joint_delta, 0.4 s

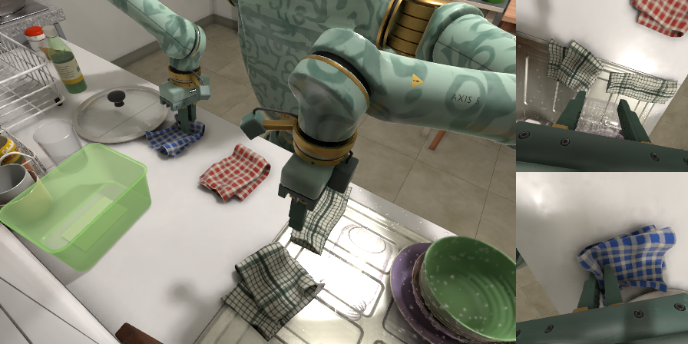R joints 127 36 -125 140 -125 76 -3, 382 -151 313, 13 -1 -99, 99 -10 13, 9. L joints 115 50 -88 107 139 -120 12, 512 238 442, 0 0 -100, -100 -7 0, 50. Torso joints 196. Base. Camera 770 325 810, -55 -37 -75, -58 82 2

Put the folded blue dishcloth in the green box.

R498500498488504496489495 L500499500499500500500500 B500500500
